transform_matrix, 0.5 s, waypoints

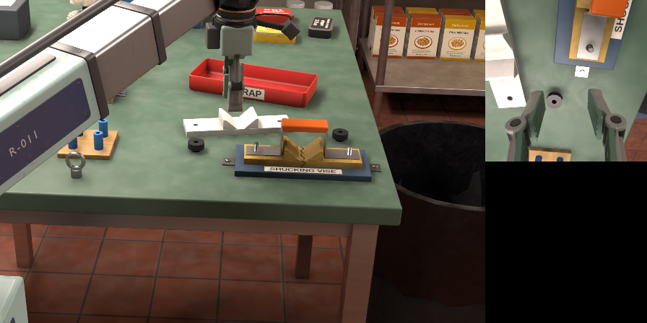R 601 -370 113, 0 0 -100, -99 -17 0, 46. Base. Camera -663 -397 653, 89 0 -46, 2 -100 4
matrix: 0.168 -0.986 0.004 0.601 -0.986 -0.168 -0.001 -0.370 0.002 -0.004 -1.000 0.113; gripper: 0.046
base: 0.000 0.000 0.000

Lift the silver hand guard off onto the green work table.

matrix: 0.019 -1.000 -0.002 0.577 -1.000 -0.019 -0.002 -0.484 0.002 0.002 -1.000 0.101
